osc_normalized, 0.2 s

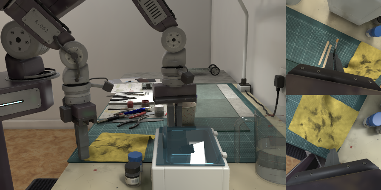R 246 222 13, 0 1 -100, 99 -12 -1, 0. L 359 447 34, 2 -2 -100, -56 -83 0, 6. Camera 891 -99 345, -75 62 -25, 64 76 -4

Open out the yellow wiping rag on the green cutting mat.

[0.000, 0.000, 0.000, 0.000, 0.000, 0.000, 1.00, -0.016, -0.049, -0.031, 0.014, 0.012, -0.178, 1.00]
